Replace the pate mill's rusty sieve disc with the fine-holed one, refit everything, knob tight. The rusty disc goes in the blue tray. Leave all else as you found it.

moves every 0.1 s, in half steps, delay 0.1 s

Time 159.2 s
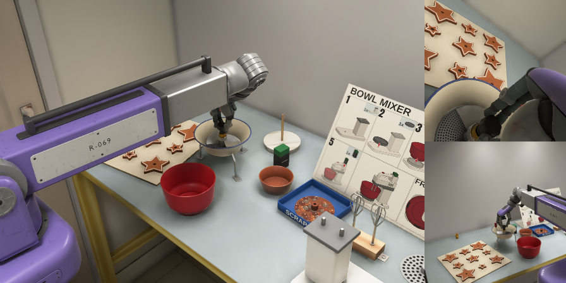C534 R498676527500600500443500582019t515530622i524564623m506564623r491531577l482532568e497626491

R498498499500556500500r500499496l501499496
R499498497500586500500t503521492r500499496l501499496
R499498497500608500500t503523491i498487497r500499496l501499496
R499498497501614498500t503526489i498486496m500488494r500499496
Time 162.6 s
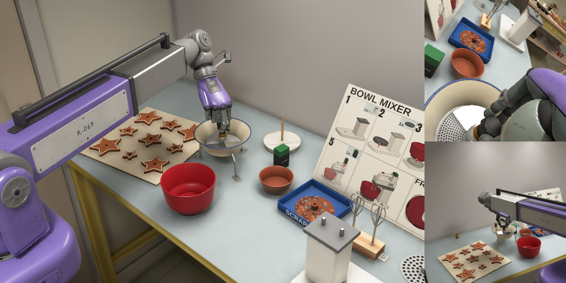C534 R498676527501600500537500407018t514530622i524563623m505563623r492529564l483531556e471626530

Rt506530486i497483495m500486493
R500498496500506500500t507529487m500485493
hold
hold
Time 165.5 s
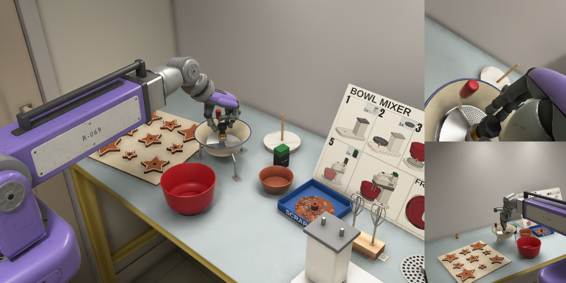C534 R498676527500600500586500551025t515527622i524566623m506568623r491531578l482532570e460625490

Ri500494499m500496500
Rt500499500i500499500m500496500
Rt501504499i499498500m500499500
Rt502516495i498492498m500494497r500499497l501500498
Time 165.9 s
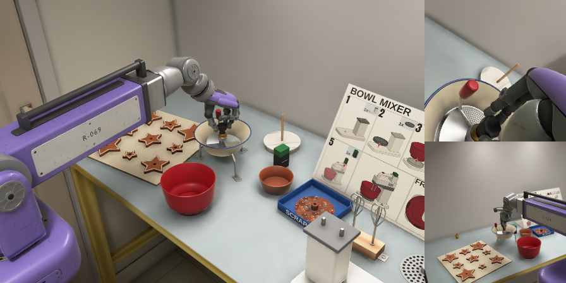C534 R498676527500600500586500551022t515527622i524564623m506564623r491531578l482532570e460625490

Rt502522492i498488497m500491496r500499496l502499496
Rr500499496
R499498497500510500500i499488497m499490496r500499496l502499496
R499498497500528500500r500499496l501499496
R501498498500550500500t503520493i498488497r500499496l501499496
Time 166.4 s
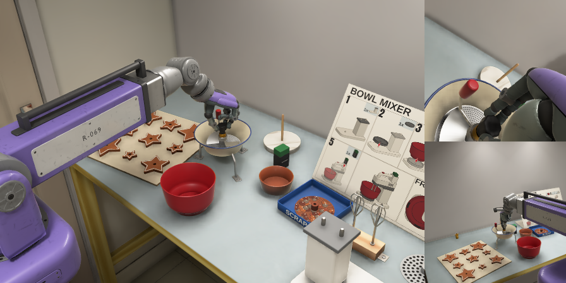C534 R498676527500600500587500549019t515530621i524564623m506564622r492530574l483531566e460625491

R501498498500568500500r500499496l501500496
R501498498500578500500r500499496l501500497
R500500496498582499500t506520493i498490497r500499496l501500497
R500498496498578499500t508523491i498489497m500488495r500499496
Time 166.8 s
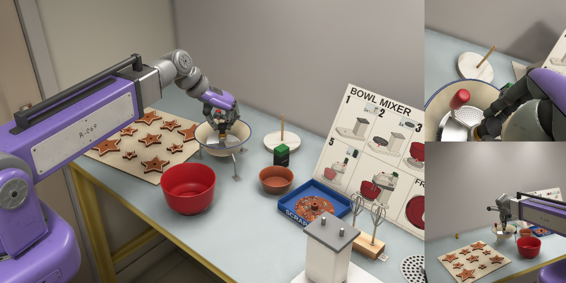C534 R498676528500600501600500508018t511530621i524562623m506564623r492529570l483530561e457625500

R500498496499570502500t509526489i497487496m499486494r500500496l500501498
R500498496499550502500t510528488i496486496m499484494r500500496
R500498496500526500500t511528488m499484493l500501499
Rt512528488i497486496r500500497
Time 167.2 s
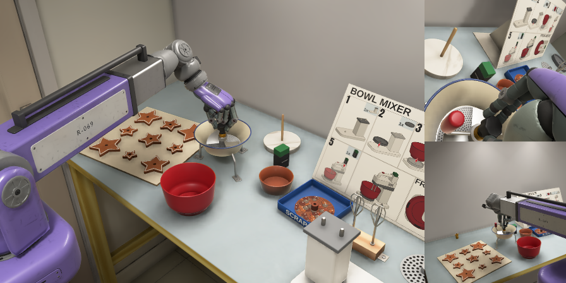C534 R498676528500600500593500463017t510531621i525561623m506564623r492528566l483531557e458625513

Rt514528487
hold
Rt511522492i497489497m499488495
Rt503507498i499496499m500496498r500500499
R500500496499498502500t499500500i499500500m500501500r500500501
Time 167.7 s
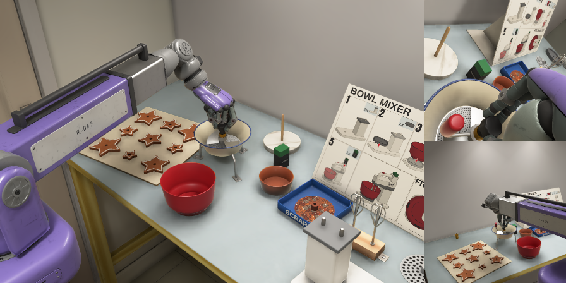C534 R498676528501600500591500459017t510531621i525561623m506565623r492528564l483531557e458626514

Rt500499500i500501500r500500501
R500498496502496501500r499500500
Rt501499500i499501500m500501500r500500499
R500498496500496500500t501497500i499503500m500503500
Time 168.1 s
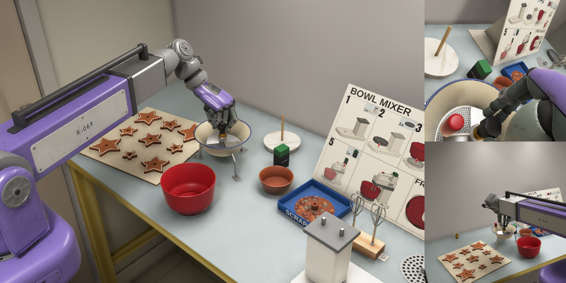C534 R498676528500600500592500461021t509529621i525563623m507566623r492528565l483531557e458625513

R499500497500496500500t502493500i499507500m500506500r500500503l500500504
R499498497t504491500i499512499m500509500r499501506
R499486497t504490500i499512500m500510500l500500509
R501472498500502500500t503490500i500511500m500511500l500499507
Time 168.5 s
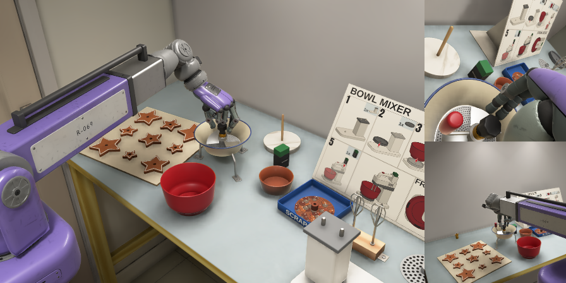C534 R498675527500600500593500463041t513520621i524575623m507576623r492529570l483531562e458625512

R501454498501506498500t502490501i500510501m500511500r500501503l500501507
R498440499505510496500t501490501i500511500m500511500r500501503l500501505
R490432501519510486500t501491501i500508500m500508500r500501503l500502504
R482430504533510473500t501495500r500501503
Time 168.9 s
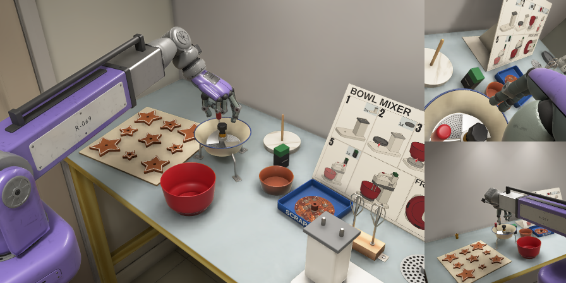C534 R498664528505600505590498457066t515508622i524588623m507589623r491531576l482531568e456616512

R474432506545510465500i500502500l500501502
R473438508548510463500l500501502
R476442507545508465500
R481446505539506471500
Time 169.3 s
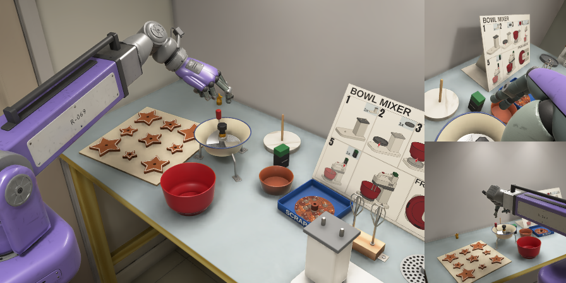C534 R494653531527591531586491450069t515506622i524590623m507590623r492531578l482532570e445613505

R488456505526506482500
R495468502513504493500
R500482500505502498500
hold
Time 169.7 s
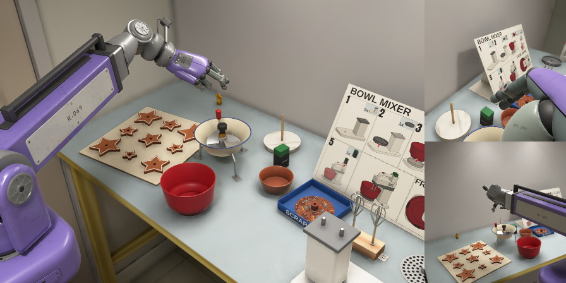C534 R492644532537582543584490446070t515505622i524590623m507590623r492531578l482533570e438611500

hold
hold
hold
hold
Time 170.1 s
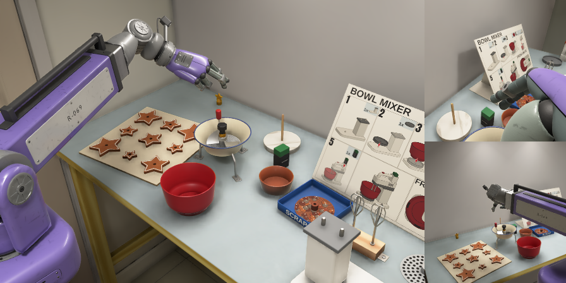C534 R492644532538582544584490446070t515505622i524590623m507590623r492531578l482533570e438611500

hold
hold
hold
hold
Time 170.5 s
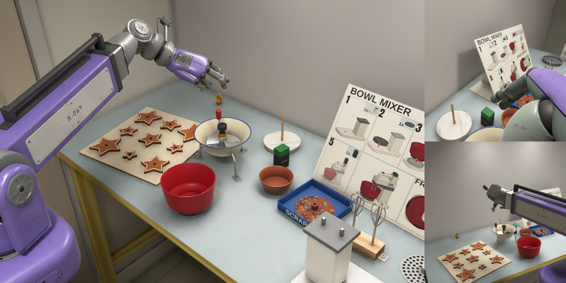C534 R492644532537582543584490446070t515505622i524590623m507590623r492531578l482533570e438611500

done
